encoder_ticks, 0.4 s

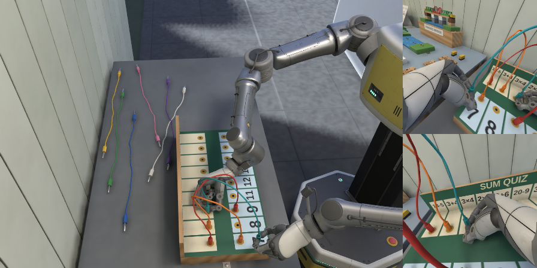R joints 76 26 -78 69 -152 49 -46, 807 60 51, 40 61 -68, 84 -54 0, 0, tips 18 39 122, 19 61 122, 7 49 68, -11 46 61. L joints 78 70 -89 99 -143 33 -49, 726 237 107, 37 -60 -71, -85 -53 0, 2, tips 17 -37 122, 19 -62 124, 7 -48 70, -11 -45 63. Torso joints 642. Base. Camera 1076 667 1056, -27 -65 -71, -93 38 0
2917,2343,1163,2835,319,2600,1524,0,18,39,122,19,61,122,7,49,68,-11,46,61,2934,2840,1040,3179,425,2426,1485,2,17,-37,122,19,-62,124,7,-48,70,-11,-45,63,642,0,0,2048

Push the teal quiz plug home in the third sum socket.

2922,2346,1161,2841,327,2607,1519,1,18,37,122,19,62,122,7,49,68,-11,47,61,2934,2842,1041,3182,426,2427,1485,0,17,-41,121,20,-57,122,7,-48,69,-11,-45,63,642,0,0,2048
